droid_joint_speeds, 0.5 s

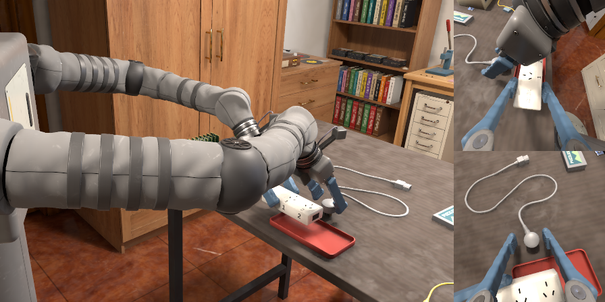R joints 84 8 -94 65 -137 66 -152, 740 54 45, 54 20 -82, 35 -94 0, 59. L joints 71 44 -80 97 -106 49 -29, 626 68 61, 34 -65 -68, -89 -46 0, 54. Camera 259 -767 558, 24 89 -40, 97 -25 4

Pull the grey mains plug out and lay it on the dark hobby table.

[0.20, 0.21, 0.08, 0.21, 0.11, 0.20, 0.12, 0.52, 0.02, -0.22, -0.02, -0.17, -0.08, -0.01, 0.08, 0.65]
